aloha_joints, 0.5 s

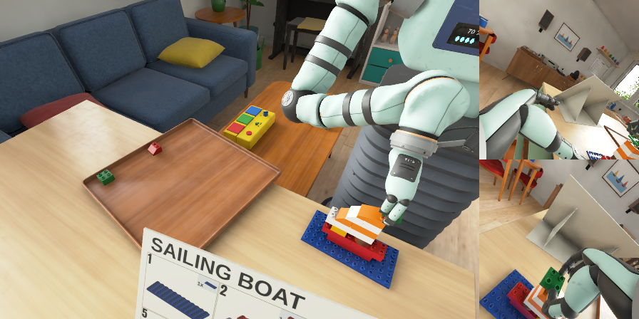R joints 32 20 -45 126 56 -136 112, 388 -52 156, -2 6 -100, 100 -5 -2, 17, tips 14 19 91, 14 58 92, 5 38 53. L joints 2 80 -45 107 24 39 96, 361 279 152, 10 -98 -16, -99 -11 5, 81, tips 13 10 103, 18 -89 104, 3 -89 105. Torso joints 287. Base. Camera 754 -138 549, -61 -38 -70, -53 85 0
[0.034, 1.388, -0.781, 1.861, 0.422, 0.682, 1.680, 1.00, 0.013, 0.010, 0.103, 0.018, -0.089, 0.104, 0.003, -0.089, 0.105, 0.553, 0.350, -0.779, 2.196, 0.977, -2.367, 1.959, 0.21, 0.014, 0.019, 0.091, 0.014, 0.058, 0.092, 0.005, 0.038, 0.053, 0.287, 0.000, 0.000, 0.000]

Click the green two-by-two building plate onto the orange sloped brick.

[0.034, 1.389, -0.781, 1.861, 0.422, 0.683, 1.681, 1.00, 0.013, 0.010, 0.103, 0.018, -0.089, 0.104, 0.003, -0.089, 0.105, 0.549, 0.361, -0.789, 2.191, 0.955, -2.332, 1.949, 0.02, 0.015, 0.022, 0.089, 0.015, 0.051, 0.089, 0.005, 0.038, 0.052, 0.287, 0.000, 0.000, 0.000]
